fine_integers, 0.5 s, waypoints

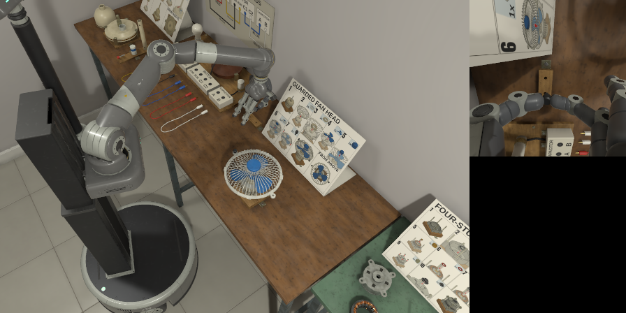R 689 234 108, -4 -2 -100, -93 -36 5, 8, tips 0 -18 157, 30 98 175, 0 14 160, -30 102 174. Base. Camera 291 -921 1388, 15 58 -80, 97 -25 0
68857,23395,10766,25585,-17536,-374,825,0,-1796,15748,3034,9835,17515,0,1359,15962,-3035,10181,17407,0,0,0

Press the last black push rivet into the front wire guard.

68527,20793,21379,25432,-17730,-425,0,0,-988,15330,3034,9859,17509,0,202,15245,-3034,10780,16992,6,-1,-5
